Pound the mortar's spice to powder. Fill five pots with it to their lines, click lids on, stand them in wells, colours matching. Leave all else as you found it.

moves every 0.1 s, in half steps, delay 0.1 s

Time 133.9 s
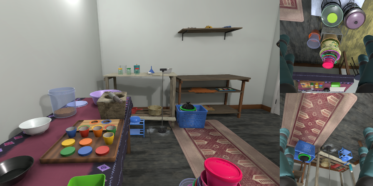C514 R754514482487597522413500451112t519434631i519566631m481566631r481434631e779476547 L757515397475597499509501400112t519566631i519434631m481434631r481566631e789487334

B532467498
B536464499
B540462500
B544459500
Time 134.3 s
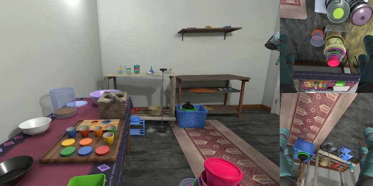C514 R738515499488597521413500451112t519434631i519566631m481566631r481434631e764476562 L741515414475597498508500400112t519566631i519434631m481434631r481566631e772487349

B546456500
B550453498
B554451499
B553450499
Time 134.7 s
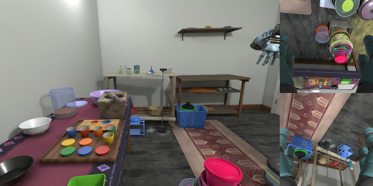C514 R719514518487597521413499452112t519434631i519566631m481566631r481434631e742476581 L721514433475597498508500400112t519566631i519434631m481434631r481566631e750487368

B552450500
B551450500
B550450499
B548451498
